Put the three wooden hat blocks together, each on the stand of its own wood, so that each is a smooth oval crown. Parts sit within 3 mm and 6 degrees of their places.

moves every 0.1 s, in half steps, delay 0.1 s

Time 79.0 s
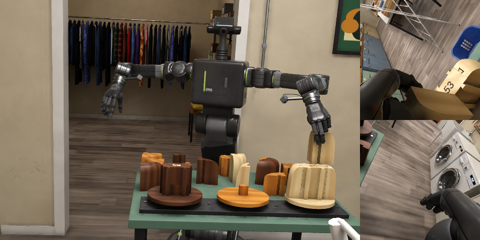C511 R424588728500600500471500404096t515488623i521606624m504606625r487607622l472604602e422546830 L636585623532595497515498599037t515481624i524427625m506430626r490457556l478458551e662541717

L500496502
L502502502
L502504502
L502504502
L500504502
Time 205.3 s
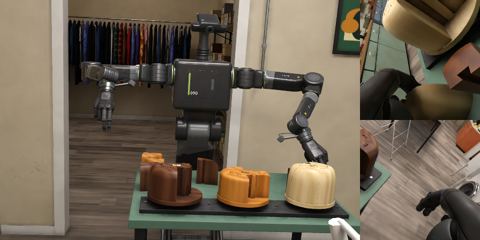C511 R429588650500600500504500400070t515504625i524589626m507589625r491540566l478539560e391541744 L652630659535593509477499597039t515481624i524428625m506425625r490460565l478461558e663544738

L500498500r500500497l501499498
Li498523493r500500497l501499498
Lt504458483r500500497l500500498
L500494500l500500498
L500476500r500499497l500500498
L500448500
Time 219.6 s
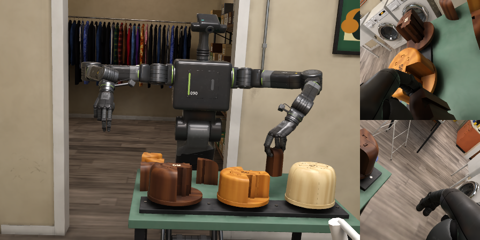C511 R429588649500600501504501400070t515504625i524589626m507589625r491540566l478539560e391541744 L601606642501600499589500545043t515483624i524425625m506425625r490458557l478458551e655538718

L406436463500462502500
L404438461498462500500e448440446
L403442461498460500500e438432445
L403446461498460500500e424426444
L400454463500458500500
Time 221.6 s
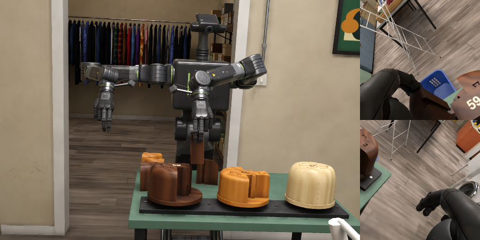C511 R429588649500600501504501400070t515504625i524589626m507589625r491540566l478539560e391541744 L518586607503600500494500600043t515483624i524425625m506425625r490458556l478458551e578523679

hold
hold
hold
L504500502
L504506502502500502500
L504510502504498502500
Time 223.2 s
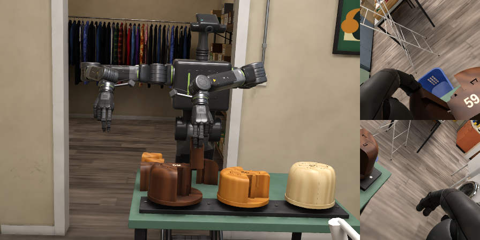C511 R428588649500600501504501400070t515504625i524589626m507589625r491540566l478539560e391541744 L518590607503600502494498600043t515483624i523425625m506425625r490457556l478458551e580530678

L502504502e496512498
L502500502e498506500
Le496502500
hold
hold
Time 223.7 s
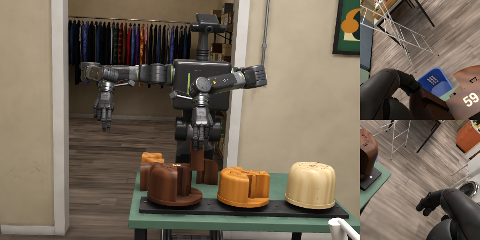C511 R428588649500600501504501400070t515504625i524589626m507589625r491540566l478539560e391542744 L518592607503600502494498600043t515483624i523425625m506425625r490457556l478458551e580533677

L502512502
L502528502500500502500e502530498
L504550502500502504500e504546494
L506560502
L504566502
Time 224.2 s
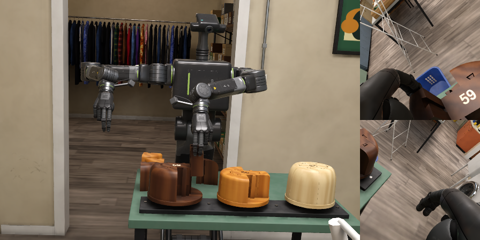C511 R428588649500600501504501400070t515504625i524589626m507589625r491540566l478539560e391541744 L518597607502600502494498600043t515483624i523425625m506425625r490457556l478458551e581537677

L504566502498500502500
L502558502
L504550504t503466490i499518496m500517495
L504536502t501488498i500506499m500506499e494532502
L504522502500500500500t500501500i500499500m500499500e496528502
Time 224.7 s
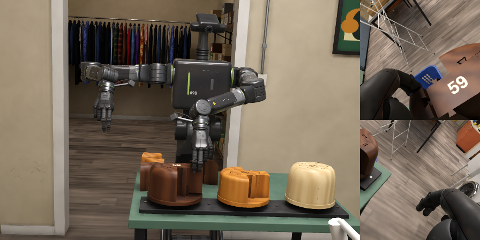C511 R428588649500600501504501400070t515504625i524589626m507589625r491540566l478539560e391541744 L519615607500600501495499600044t515483624i524425625m506425625r490457556l478458551e581547677

L502508502t500501500
Lt500501500i499498500m500498500
Lt500501500i500498500m500498500
Lt500505500i500494500m500494500r500501501l500501501
Lt500510499i500489500m500490500r500500503l500500503
Lt500508500i500492500m500492500r500501504l500501504
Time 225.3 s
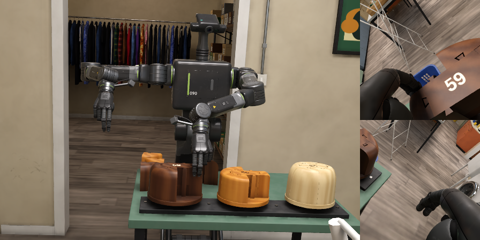C511 R428588649500600501504501400070t515504625i524589626m507589625r491540566l478539560e391541744 L519617607500600501495499600051t515487625i524421625m506421625r490457556l478458551e581551677

Lt500503500i500497500m500496500r500503504l501502506
L502486504r500502506
L502464502t500498500l500501502
L505438512500502500500r500500504l500500502
L508418533500504498500
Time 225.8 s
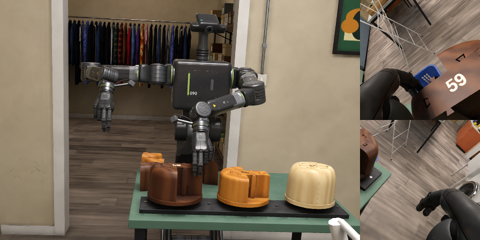C511 R428588649500600501504501400070t515504625i524589626m507589625r491540566l478539560e391541744 L519615607500600502495498600065t515494624i524414625m506413625r490460563l478460557e581549677

L514424563498508496500t500503500i500496500m500496500r500500502
Re500500502 L518444589499510492500e558450502
L524474608499512490500m500497500l501501501e558460506
L524490614499514490500e552470508
L524506616499514490500
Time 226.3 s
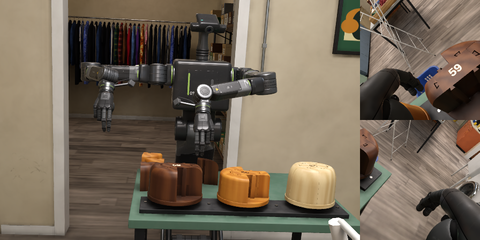C511 R428588649500600501504501400070t515504625i524589626m507589625r491540566l478539560e391541744 L521600620504600500500500600070t515495624i524411625m506410625r490460566l478460559e594538678

L522518614499514490500
L522528612499514490500
L522536614499514490500e514504503
Re500498502 L522540612499514492500
L522544608497514492500
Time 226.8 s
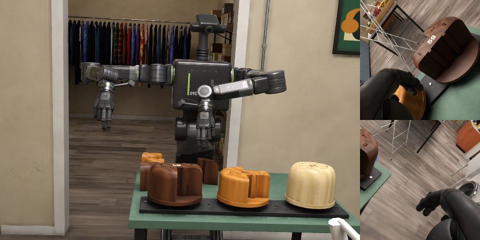C511 R428588649500600501504501400070t515504625i524589626m507589625r491540566l478539560e391542744 L527604651513599496514502599071t515496624i524410625m506410625r490460566l479461560e602537679

L521540602497512492500
L519548596499512492500
L515540573498508494500
L509536543
L505526518500502498500
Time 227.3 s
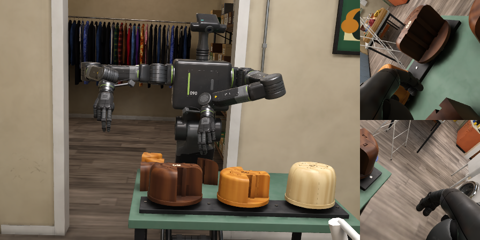C511 R428588649500600501504501400070t515504625i524589626m507589625r491540566l478539560e391541744 L532615675518598491524504597071t515496624i524410625m506410625r490460566l479461560e601543679

hold
hold
hold
L502520500
L500544500t500497500i500502500m500503500
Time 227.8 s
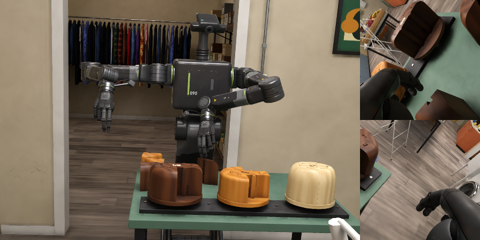C511 R428588649500600501504501400070t515504625i524589626m507589625r491540566l478539560e391541744 L532618677519598491525504597071t515496624i524410625m506410625r490460566l479461560e600545678

L500560500t500495500i500505500m500505500
L500560500m500505500e499562508
L502548500t500495500i500505500m500505500e503552508
L504532502t500496500i500505500m500505500e502534506
L502514502t500496500i500505500m500505500e498512502
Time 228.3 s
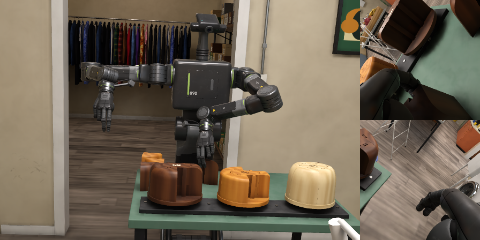C511 R428588649500600501504501400070t515504625i524589626m507589625r491540566l478539560e391541744 L532631677519598492525503597061t515491624i524415625m506415625r490460566l479461560e599557680

Lt500496500i500505500m500505500
Lt500496500i500505500m500505500
L502498500t500496500i501500500m500505500
Lt500501500i500499500m500505500
Lt501493499i500504499m500503499
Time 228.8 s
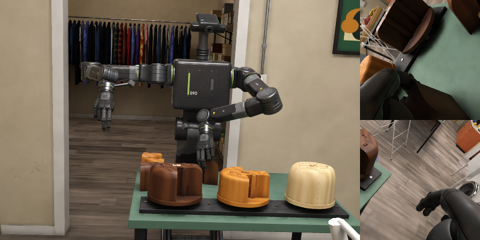C511 R428588649500600501504501400070t515504625i524589626m507589625r491540566l478539560e391541744 L532633677519598491525504597051t515487624i524420626m506423626r490460566l479461560e599558680

Lt502476496i499513499m500511497r500500497l500500498
Lt503460489i498520496m499518494
Lt504456486i498522496m499520493r500500497l501500497
Lt504455485i498524495m499522492r500500497l501499497
Lr500500497
L500488498r500500497l500500498
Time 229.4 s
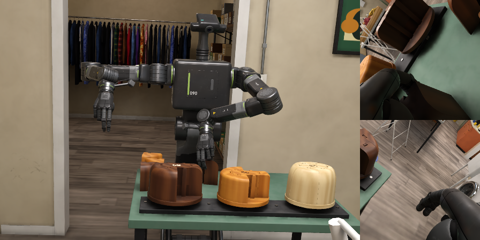C511 R428588650500600501504501400070t515504625i524589626m507589625r491540566l478539560e391541744 L532633677519598491525504597046t514484624i524422625m506424625r490460562l479461556e599558680

L499470492500498500500i498524494r500500497l500500498
L492444475
L483424457500496500500r500499497l500499498
L476412442500496500500e493442491
L472408436502496500500e491434491
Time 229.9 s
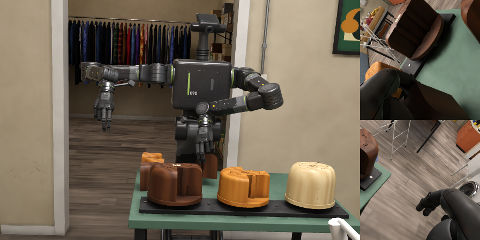C511 R428588650500600501504501400070t515504625i524589626m507589625r491540566l478539560e391541744 L529622670519598492523503597046t514485625i524423625m506425625r490460558l479460553e600553679

L473410434502496500500t505455484r499499498l500499498e482440495
L471412432500494500500e482446495
L471416432500494500500
L471420428500494500500r500498499
L469420424500494502500
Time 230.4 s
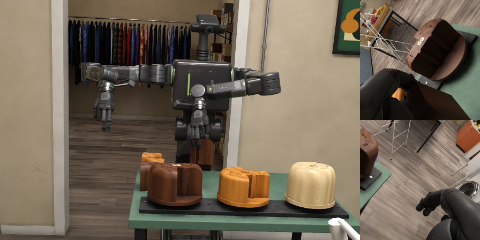C511 R428588649500600501504501400070t515504625i524589626m507589625r491540566l478539560e391542744 L523603655520598494519502598046t514485624i524422625m506425625r490458556l478459551e596539678

L467428422500494502500
L466436415500494500500e450474498
L462450411500494500500e440478500
L462464409498494500500e432500499
L464484413498492502500e428528499
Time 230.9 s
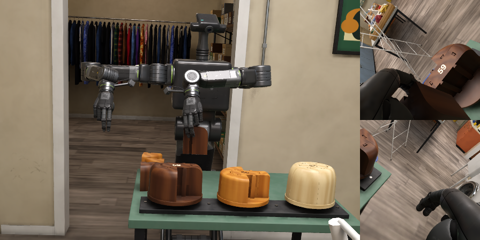C511 R428588649500600500504500400070t515504625i524589626m507589625r491540566l478539560e391541744 L513586631520598497513501599046t514485624i524422625m506425625r490457556l478459551e586532677

L473502432
L487516461498496500500
L497516486
L502510500498500500500
hold
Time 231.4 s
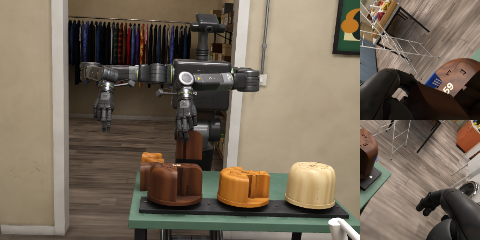C511 R428588649500600501504501400070t515504625i524589626m507589625r491540566l478539560e391541744 L508588619520598497510501600046t514485624i524422625m506425625r490457556l478459551e574537678

hold
hold
Lt506455484l500499500
L502500502
L502506502502498500500
L502508502
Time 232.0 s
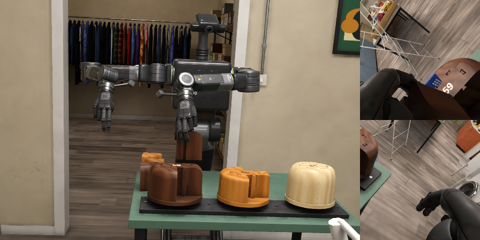C511 R428588649500600501504501400070t515504625i524589626m507589625r491540566l478539560e391541744 L508589619520598497510501599046t515485625i524422625m506425625r490457556l478458551e574538678

L502508504
L502506504
L502506502
L502504502
L502504502
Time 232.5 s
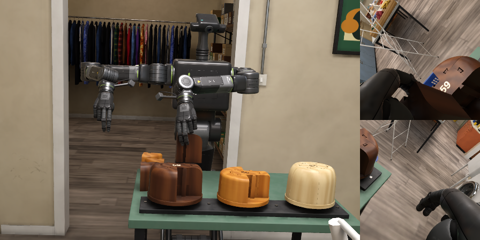C511 R428588649500600501504501400070t515504625i524589626m507589625r491540566l478539560e391541744 L508591619520598498509500600046t515485625i524422625m506425625r490457556l478458551e574539678

L502502504
L502502502
L502504502
L502508502
L502508504
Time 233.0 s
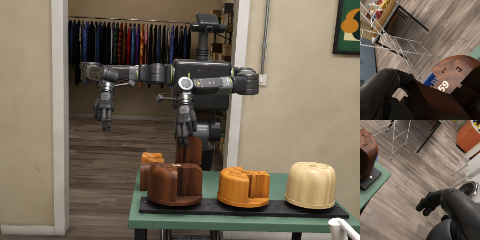C511 R428588649500600501504501400070t515504625i524589626m507589625r491540566l478539560e391541744 L508593619520598498509500600046t515485625i524422625m506425625r490457556l478458551e574540678

L502504504
hold
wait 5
L504496504
hold
hold
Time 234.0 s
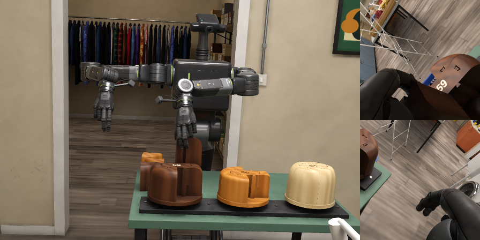C511 R428588649500600501504501400070t515504625i524589626m507589625r491540566l478539560e391541744 L507595619520598498509500600046t515485625i524422625m506425625r490457556l478458551e574541678

hold
L502514504500500502500
L502534504e502538502
L504552504498502502500
L504556504t503465490i498518496m499516495
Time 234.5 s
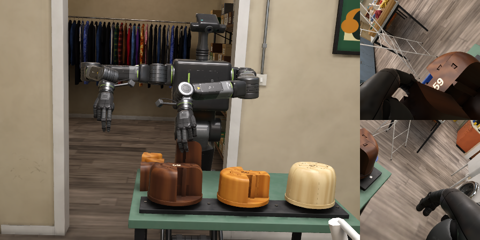C511 R428588649500600501504501400070t515504625i524589626m507589625r491540566l478539560e391541744 L508599620519598497509501600046t515485625i524422625m506425625r490457556l478458551e574544677

L502544504t501488498i499506499m500506499
L502528504t500501500i500499500m500499500e494528504
L502510504t500501500i500499500m500499500
Lt500501500i500498500m500498500
Lt500501500i500498500m500498500
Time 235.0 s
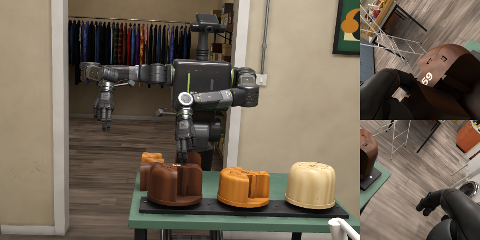C511 R428588649500600501504501400070t515504625i524589626m507589625r491540566l478539560e391541744 L508608620519598496510502599051t515488625i524420625m506423625r490457556l478458551e575552678

L502498502t500505500i500495500m500495500r500501501l500501501
Lt500509500i500490500m500490500r500501502l500500503
Lt500507500i500492500r500502506l500501504
Lt500503500i500496500r500501504l501502506
Li500501500r500502507
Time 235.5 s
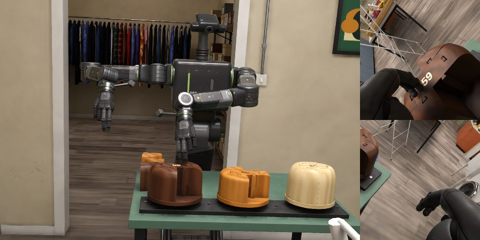C511 R428588649500600501504501400070t515504625i524589626m507589625r491540566l478539560e391541744 L508608620519598496510502599068t515495625i524411625m506413626r490459559l478459554e574552678

R508488503 L510488505r500501505l501501502
R516472503500498502500 L522472508r500501504l500500502
R540470503498494504500 L547458515500498502500r500500502
R574484501495490508500 L578454526502496504500t500499500
R596514501495486510500t500498500i500502500m500503500 L604458531502496504500e610482502
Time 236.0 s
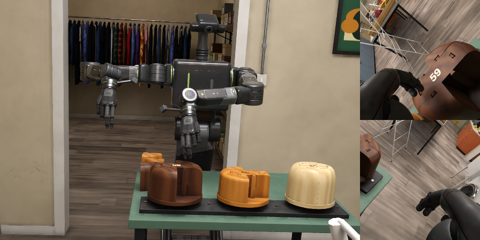C511 R433584649498600499507500400070t515504625i524589626m507589625r491540566l478539560e391541742 L513603622518598497509502600068t515495625i524412625m506412625r490460566l478460559e580550677

R598542501497486512500 L614462532502496506500e620482510
R588562502497488510500 L614468534l501501501e613484518
R580574502495488508500 L614470536502496504500e616486528
R574580503495488508500 L614472536502496504500e612486536
R572582503495490508500 L616476536502496504500e613492546
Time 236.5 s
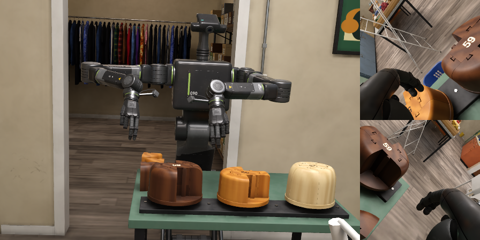C511 R455598649490599496518498402074t515503625i524591626m507592625r491540566l478539560e395541728 L541594630514599497506502600067t515494625i524412625m506412625r490460566l479461560e609547681

R568578503496492506500 L618480536502496504500e606494554
R560574502496492506500 L620482537502496504500e606494564
R544562501498494504500 L618484536502496504500e601494571
R524546502498496502500 L616488536502496504500e597492579
R508526503 L616490536502496504500
